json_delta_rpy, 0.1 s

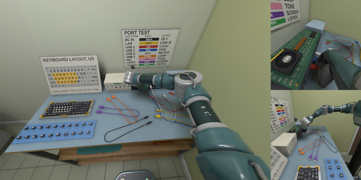R 679 -109 45, 42 0 -91, -5 -100 -2, 4, tips 16 33 107, 18 59 110, 7 45 62, -10 43 56, -22 42 51. Base. Head -4 45. Camera 135 -8 568, 70 -5 -71, -7 -100 0

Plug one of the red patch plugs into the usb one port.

{"arm": {"position": {"x": 0.0, "y": 0.0, "z": 0.3}, "grip": 0.05, "index": {"index_x": -0.6, "index_y": 2.1, "index_z": 0.0}}}
